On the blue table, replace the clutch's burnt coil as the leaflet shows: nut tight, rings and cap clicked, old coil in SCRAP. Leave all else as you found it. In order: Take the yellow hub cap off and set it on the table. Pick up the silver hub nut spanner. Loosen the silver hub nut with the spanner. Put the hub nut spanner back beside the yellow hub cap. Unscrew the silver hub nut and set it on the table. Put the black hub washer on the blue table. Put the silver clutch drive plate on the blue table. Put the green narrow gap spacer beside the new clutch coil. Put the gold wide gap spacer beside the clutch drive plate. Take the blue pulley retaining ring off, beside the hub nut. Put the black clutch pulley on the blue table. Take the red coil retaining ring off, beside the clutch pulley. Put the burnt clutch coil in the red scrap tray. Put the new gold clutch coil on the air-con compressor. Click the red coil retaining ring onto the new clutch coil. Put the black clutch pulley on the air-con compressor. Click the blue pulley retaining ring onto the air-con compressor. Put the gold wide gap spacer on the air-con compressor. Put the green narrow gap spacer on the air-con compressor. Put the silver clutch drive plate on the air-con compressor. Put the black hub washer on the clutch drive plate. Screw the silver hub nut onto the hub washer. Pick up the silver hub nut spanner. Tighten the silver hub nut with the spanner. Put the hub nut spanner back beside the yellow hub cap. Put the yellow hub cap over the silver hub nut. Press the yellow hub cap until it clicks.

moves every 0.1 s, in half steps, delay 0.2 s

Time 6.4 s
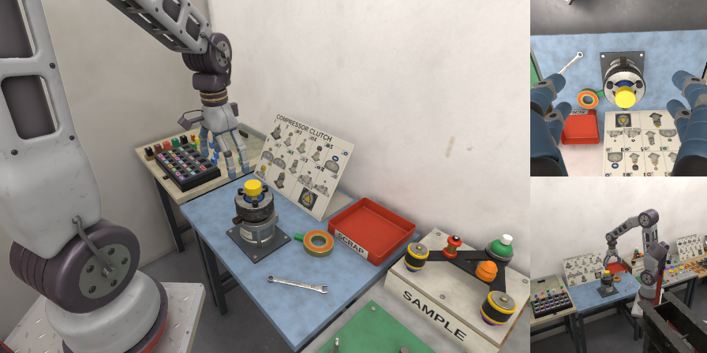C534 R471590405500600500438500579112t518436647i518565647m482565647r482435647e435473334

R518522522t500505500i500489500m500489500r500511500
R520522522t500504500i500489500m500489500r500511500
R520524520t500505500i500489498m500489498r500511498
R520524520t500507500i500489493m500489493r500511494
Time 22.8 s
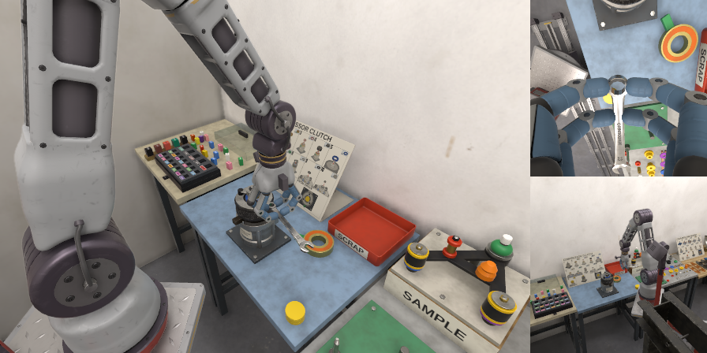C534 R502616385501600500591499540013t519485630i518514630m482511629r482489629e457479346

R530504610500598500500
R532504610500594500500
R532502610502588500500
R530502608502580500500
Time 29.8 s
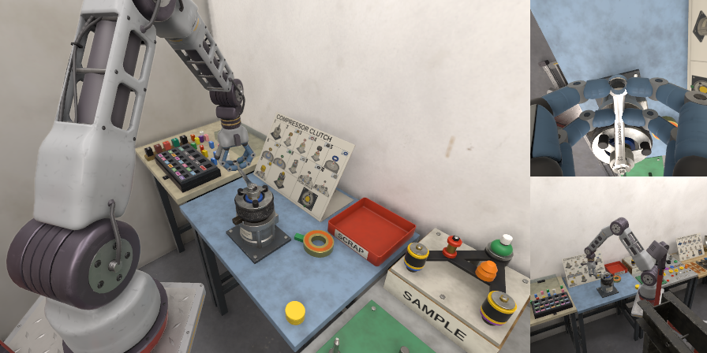C534 R468625449501600500587500549013t518485630i518515630m482511630r482489630e449496385

R448500433500428502500
R458500431500432502500
R471502431500438502500
R480502435500444502500
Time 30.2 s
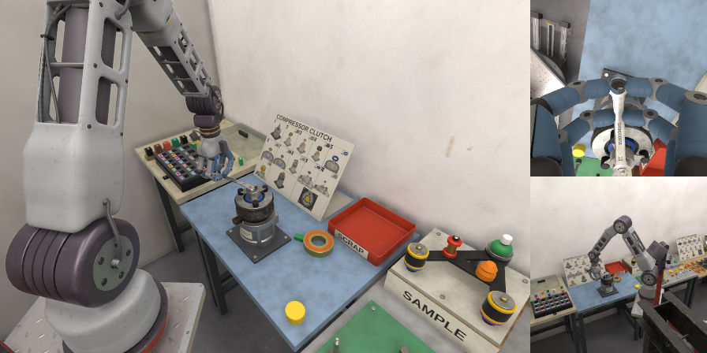C534 R456625436501600500549500587013t518485630i518515630m482511630r482489630e442490378

R489502443500452502500
R493500452500460502500
R498500471500476502500
hold
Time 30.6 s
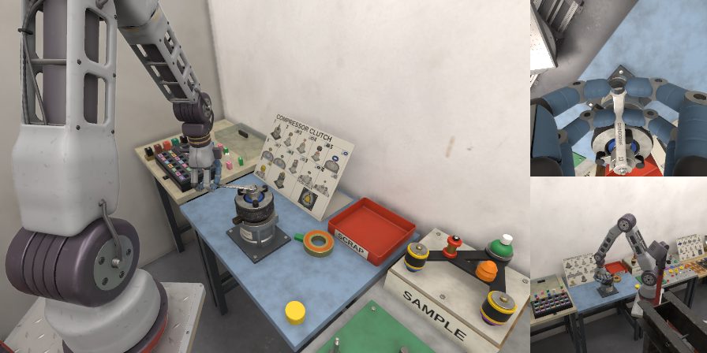C534 R452625424501600500512500599013t518485630i518514630m482511630r482489630e440485370

hold
hold
R500502502500504500500
R501502506500508500500
R500500508500508502500
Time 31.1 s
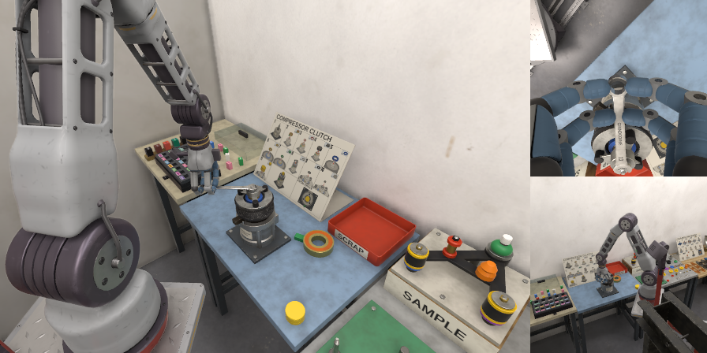C534 R451625421501600500505500600013t518485630i518514630m482511630r482489630e439484368

R501500506
R500500502
R494502499
R490500498
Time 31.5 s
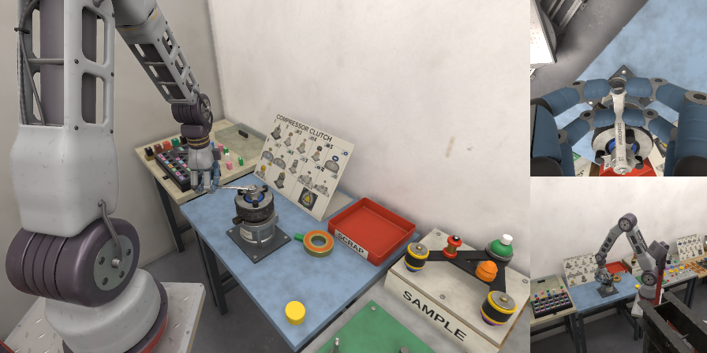C534 R451625423501600500509500600013t518485630i518514630m482511630r482489630e439485369

R488500498
R488500498
R488500498
R490498498
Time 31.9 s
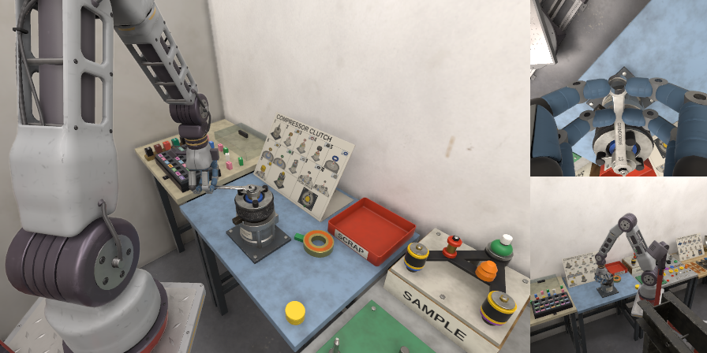C534 R450625422501600500509500600013t518485630i518514630m482511630r482489630e439484369

R490498498
R490498498
hold
R498500500
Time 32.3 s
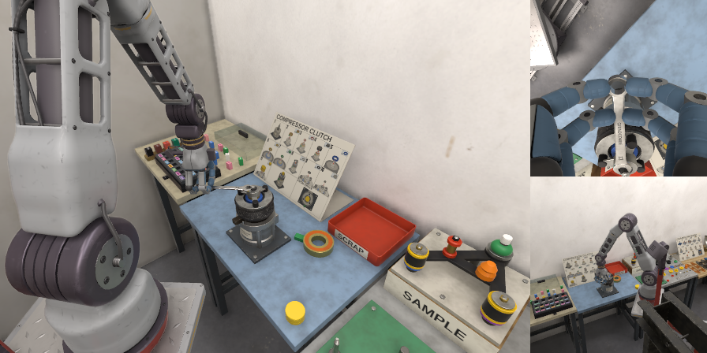C534 R448625422501600500509500600013t518485630i518514630m482511630r482489630e438484368

hold
Rt500513491i500479484m500483491
R498496500
R494486499
R493476495
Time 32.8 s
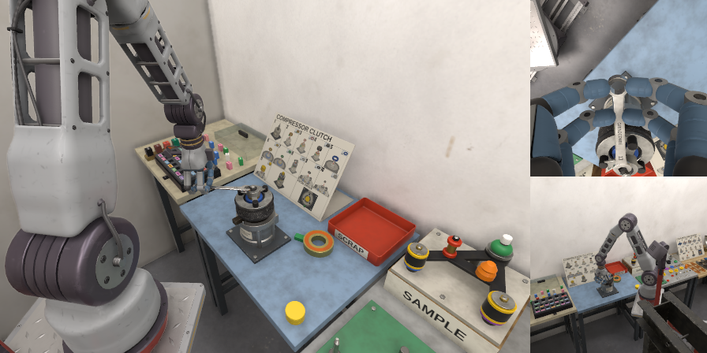C534 R447625422500600500509500600013t518485630i518514630m482511630r482489630e437484368

R500470490
R514470478
R535480466500502500500
R554488453500504500500
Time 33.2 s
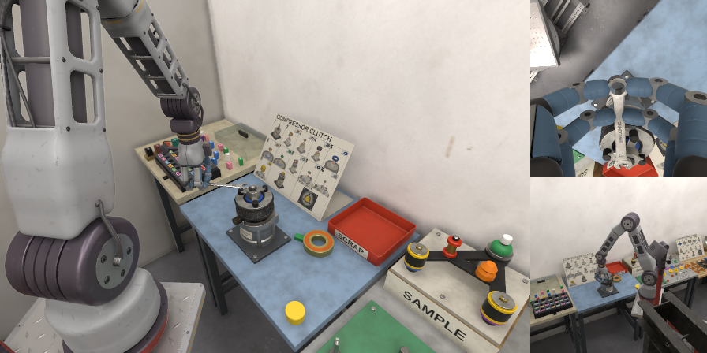C534 R447619420500600500509500600013t517485630i518514630m482511631r482489631e436482364

R570496442500506500500
R580496434500506500500
R587498431500506500500m500483489
R587496431500506498500
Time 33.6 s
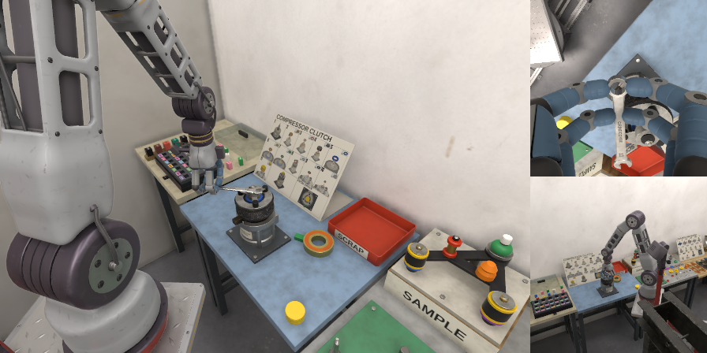C534 R459617410499600500512500599013t517485629i518514630m482511631r482489631e440479356

R585498431498506498500
R585498431498506498500
R587498429498508500500
R584500433498508498500
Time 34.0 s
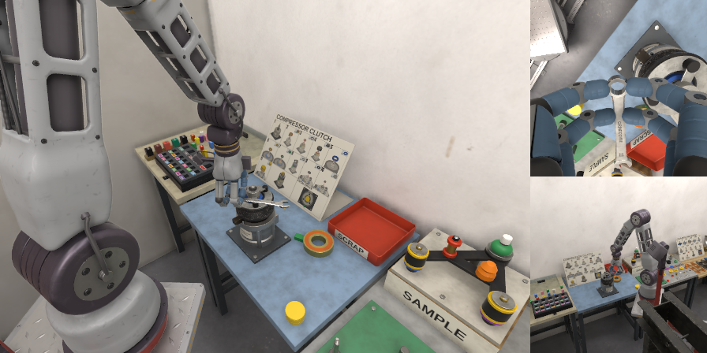C534 R477617395499600500517500599013t517485630i518514630m482511631r482489631e445477348

R575510441498506498500
R563526451498506498500
R548552463498506498500
R533576476500506498500
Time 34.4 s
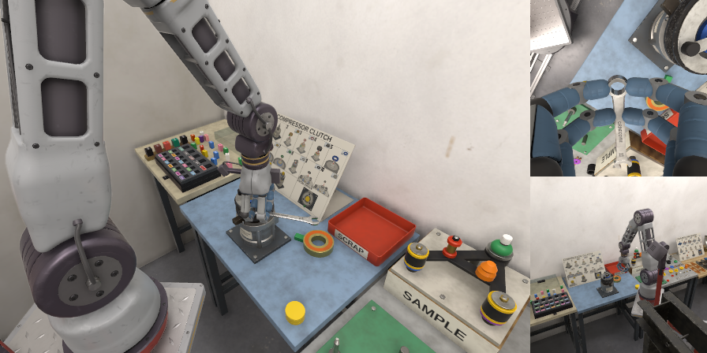C534 R493618382499600500521500598013t517485629i518514630m482511631r482489631e452478343

R519596487500504500500t501512492m500482488
R507604493
R502610498498502498500
R500610500
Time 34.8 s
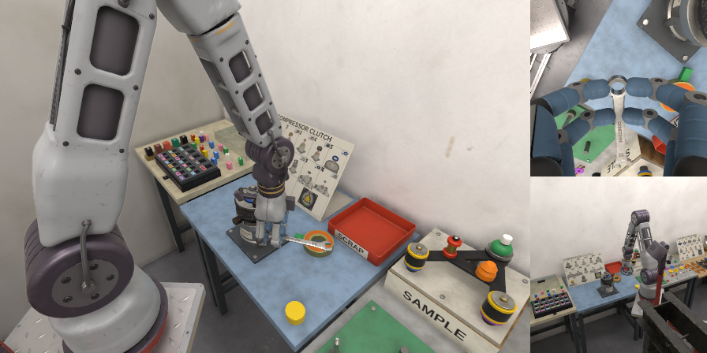C534 R500635377499600500525500597013t518485630i518514630m482511631r482489631e467484350

R500610502
R502604500
R502596500
R500582500
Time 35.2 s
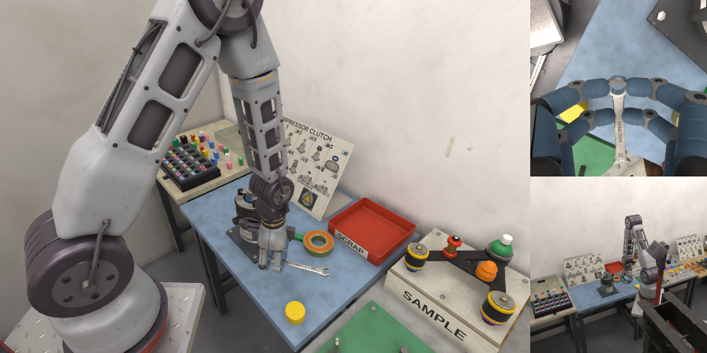C534 R500658377500600500526500597013t518485630i518514630m482511631r482489631e484500364

R500564500
R500546500
R500530500
R500516500t500508495i500487492m500489493r500510495
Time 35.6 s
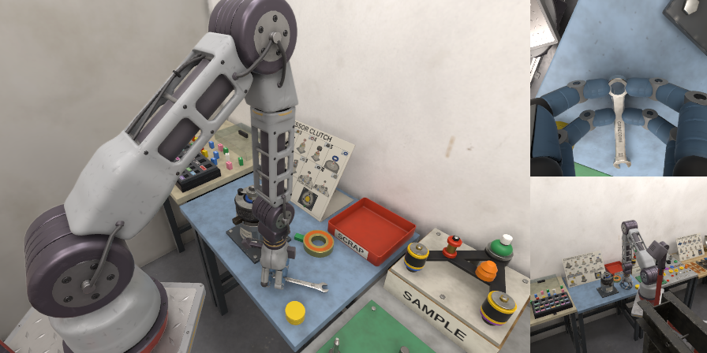C534 R500675377500600500526500597013t518485630i518514630m482511631r482489631e496515373

Rt500501499i500497499m500498500r500502500
Rt500499500i500501500m500500501r500500501
Rm500501501
Rt500499499i500501499r500499501
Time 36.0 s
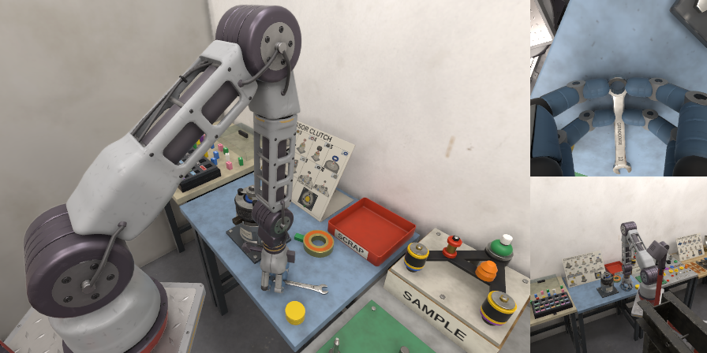C534 R500677377501600500526500597014t518484630i518515631m482511630r482488630e498519375

Rm500502501r500498501
Rt500496499i500504499m500505501r500495501
Rt500493500i500508500m500512500r500488500
Rt500493501m500515500r500486500
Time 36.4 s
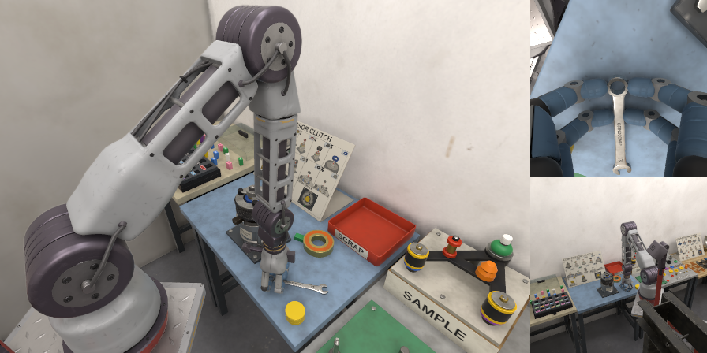C534 R500677377500600500526500597018t518482630i518516630m482513631r482487631e498519375

Rt500497501i500504501m500514500r500488500
Rm500510500r500492500
R500498500
R500494500t500501500m500502500
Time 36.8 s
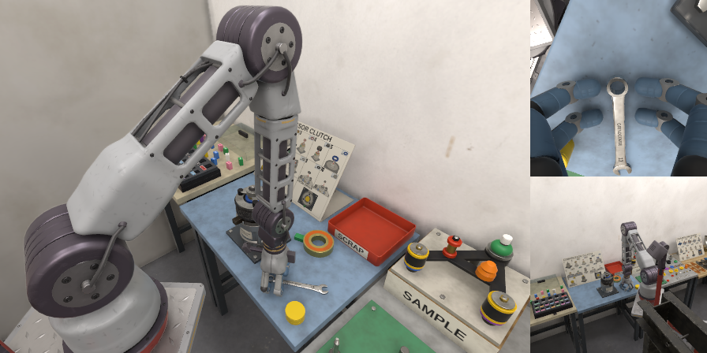C534 R500677377500600500526500597031t518476630i518524630m482527630r482474630e498519375

R500488500m500497500r500503500
R500478500m500494500r500505500
R500470500500508500500t500502500i500498500m500498500r500502500
R500458500500526500500m500497500r500503500
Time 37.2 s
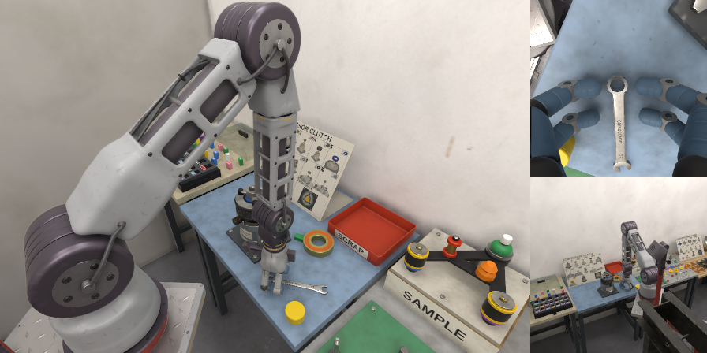C534 R500676377500600500526500597031t518477630i518524631m482529630r482472630e497518374

R500446502500544500500t500499500i500499500
R497434504500558500500t500500499i500495498m500495499r500505499
R497428507500568502500t500498500i500499500m500500501r500500501
R496424511500576502500t500501501m500497501r500502501
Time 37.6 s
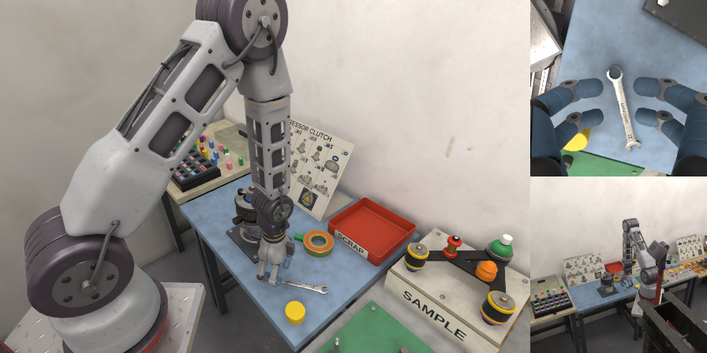C534 R500666377500600500547500589028t518477630i518522631m482525630r482476630e492510371

R495422515500582500500t500504499i500494498m500494498r500506498
R492420519500588500500t500500501i500501500m500499500r500501500
R491422523500592500500t500500501m500500501r500500501
R493422525500596502500m500501501r500498501
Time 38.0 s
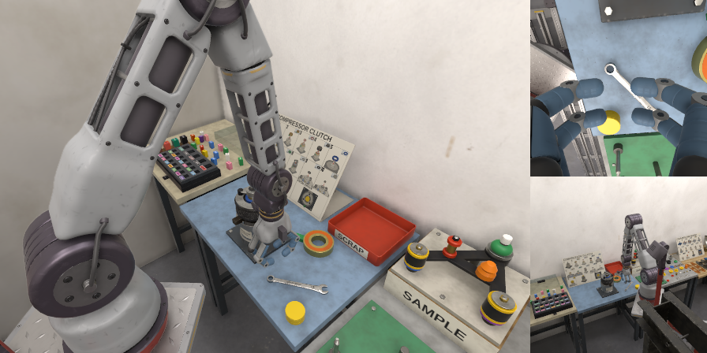C534 R499649380500600500587500550022t518479630i518518629m482520630r482480630e481497363

R491424527500598502500i500502501
R488426530500600502500
R486432538500600500500t500500499
R483438548500600500500
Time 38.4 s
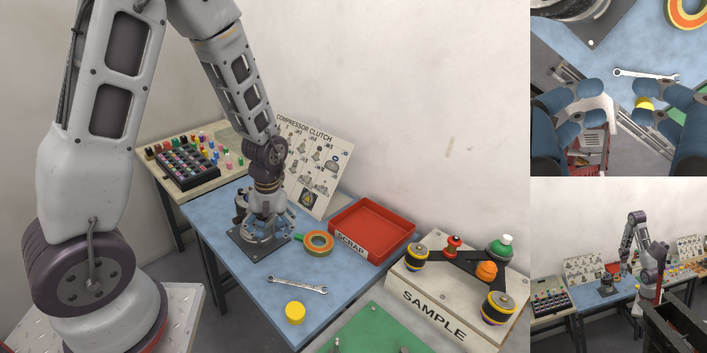C534 R497633385500600500599500483026t518478631i518521630m482521631r482478631e467486356

R477448555500598500500
R473460564500596502500
R470474570502594502500
R467486573502588502500
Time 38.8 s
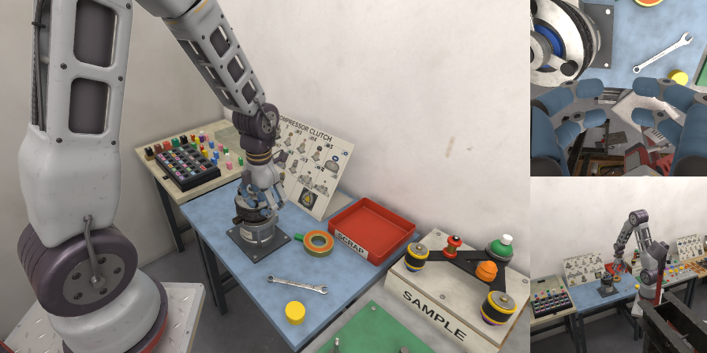C534 R493621395501600500563499423026t518478630i518521631m482521631r482478631e457481352

R468494571500582500500
R471498568500576500500
R474498558500570500500
R478498549500560502500
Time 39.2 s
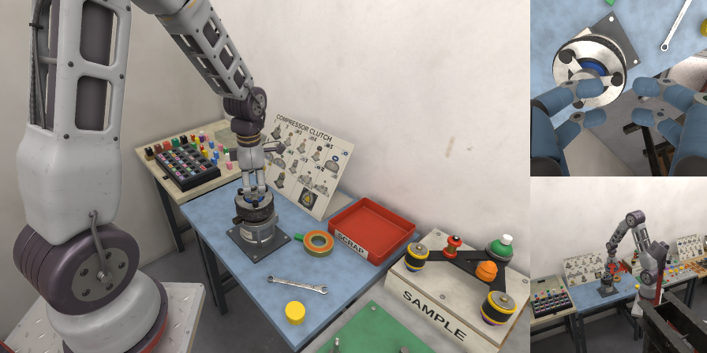C534 R486618411501600500506500400027t518478630i518521631m482521631r482478631e453482357

R484500540500546502500
R488500528502524500500
R493498517502508500500
R497498507
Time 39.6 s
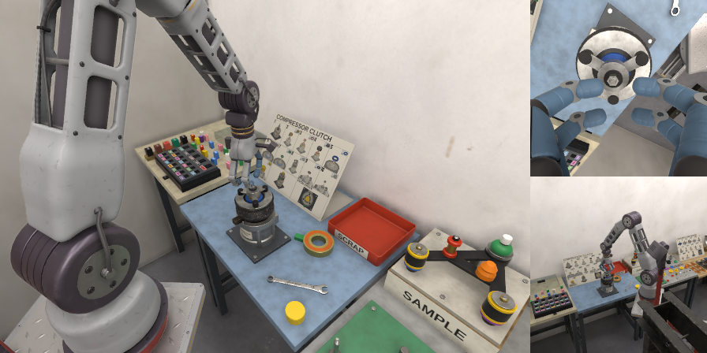C534 R482618420500600499468499405027t518478630i518521631m482521631r482478631e452484363

hold
hold
R500502500
R500506500
R500512500
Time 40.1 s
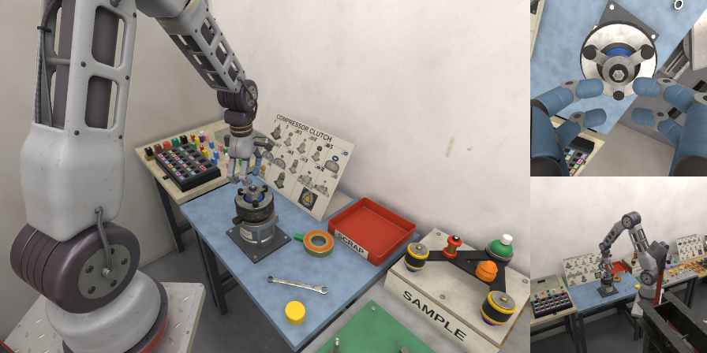C534 R481617422500600500467500406027t518478630i518521631m482521631r482478631e451484364

R500514500
R500512500
R500510500
R500510500
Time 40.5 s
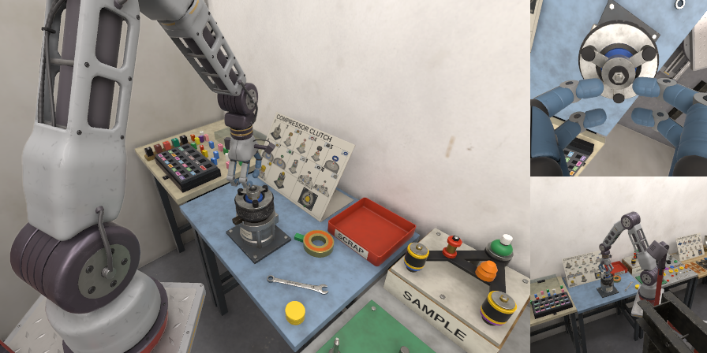C534 R481620422500600500467500406027t518478630i518521631m482521631r482478631e452485365

R500512500
R500512500
R500512500
R500512500
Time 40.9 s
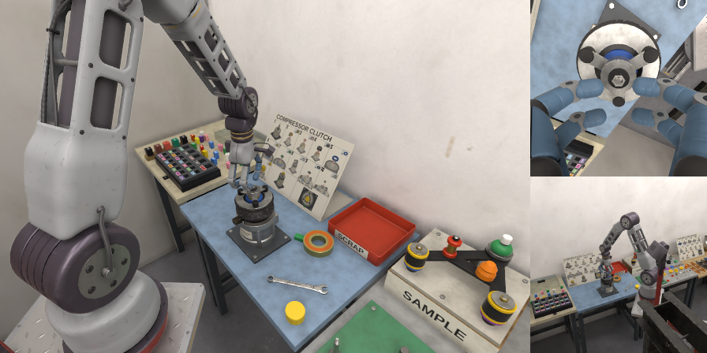C534 R481622422500600500467500406027t518478630i518521631m482521631r482478631e453486367

R500512500
R500512500
R500512500
R500512500
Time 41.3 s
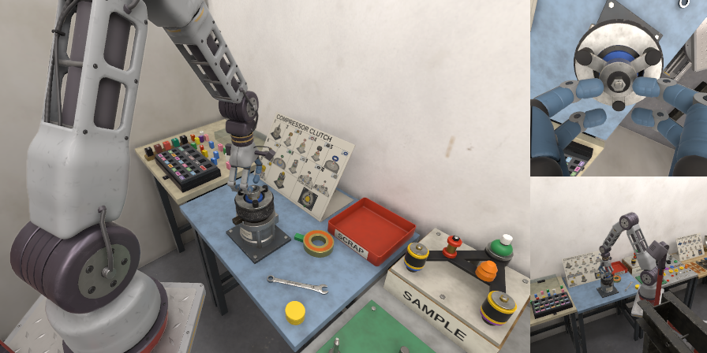C534 R481625422500600500467500406027t518478630i518521631m482521631r482478631e454487368

R500512500
R500512500
R500500500
Rt500500501
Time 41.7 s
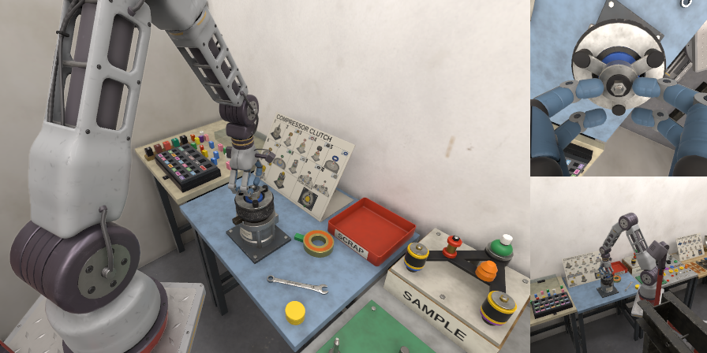C534 R481627422500600500467500406026t518478630i518521630m482521631r482478631e455488370

hold
R500500500
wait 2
R500496500t500502500i500498500m500498500r500502500
R500492500t500505500i500495500m500495500r500505500
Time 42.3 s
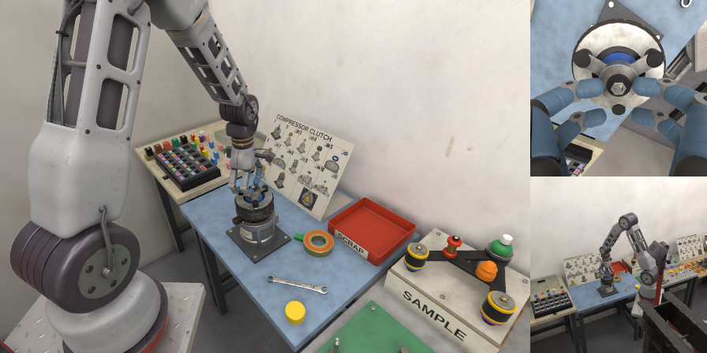C534 R481626422500600500467500406027t518478631i518522630m482521631r482478631e454488370

Rm500495500
Rt500504500i500495500m500495500r500505500
Ri500495500m500495500r500505500
Rt500502500i500495500m500495500r500505500
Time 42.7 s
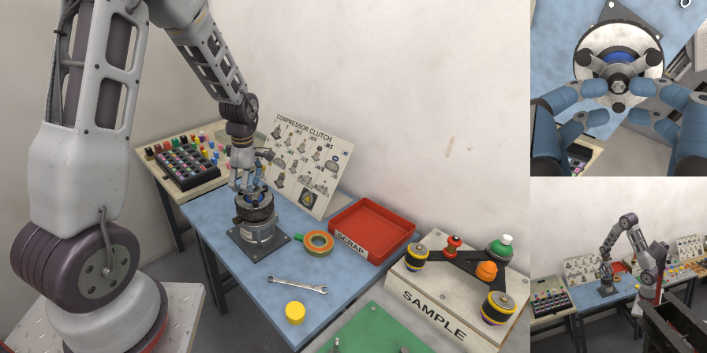C534 R481625422500600500467500406018t518483630i518517630m482517631r482483631e454488369

Rt500503500i500495500m500495500r500505500
Rt500504500i500501500m500495500r500505500
Rt500504500i500501500m500495500r500505500
Rt500499500m500495500r500505500
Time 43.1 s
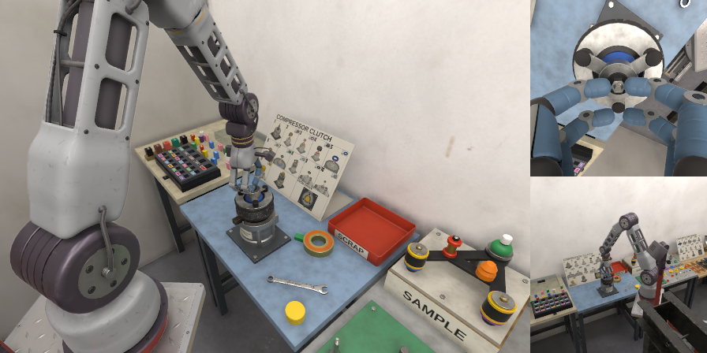C534 R481625422500600500467500406011t518486631i518513631m482511631r482488631e454488369

Rm500495500r500505500
Rt500504498i500493497m500495497r500505497
Rt500513492i500482489m500484488r500515488
Rt500519487i500473480m500476478r500524479
R500500500500498500500t500520485i500472477m500474476r500526477
